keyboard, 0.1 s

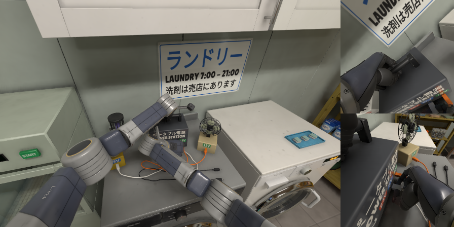R 22 590 536, -5 84 54, 100 -1 10, 4, tips 16 33 107, 18 59 109, 6 45 63, -10 43 55, -22 42 51. L -11 469 618, -2 98 18, 7 18 -98, 0, tips 15 -51 120, 23 -53 124, 4 -43 122, -12 -48 122, -29 -58 110. Base. Camera 1463, 0 57 82, 100 0 0

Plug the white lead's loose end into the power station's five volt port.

R> x4
